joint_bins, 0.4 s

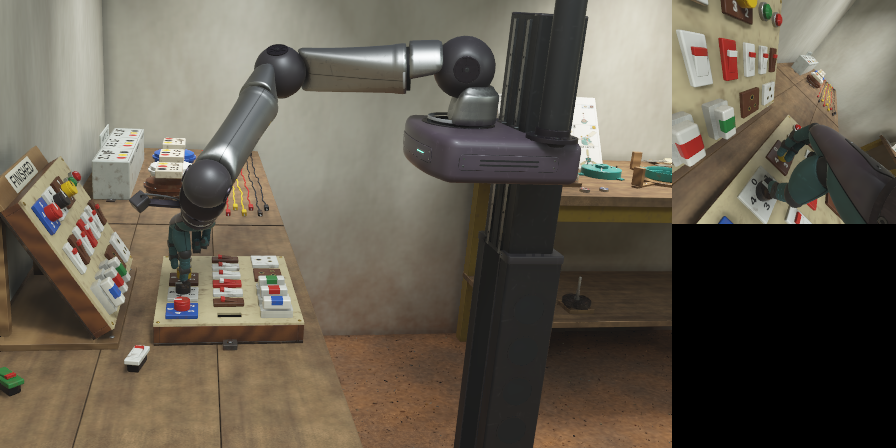R joints 14 95 64 77 65 -100 -34, 581 66 84, 3 -12 -99, 20 -97 12, 36, tips 16 20 125, 23 72 125, 7 72 125, -10 41 66, -22 39 60. Torso joints 847. Base. Camera 548 1355 559, -18 -94 -28, -98 17 6

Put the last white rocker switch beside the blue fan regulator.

128 128 128 129 128 128 129 93 127 130 126 128 128 128 128 128 128 128 128 128 128 128 128 129 128 128 128
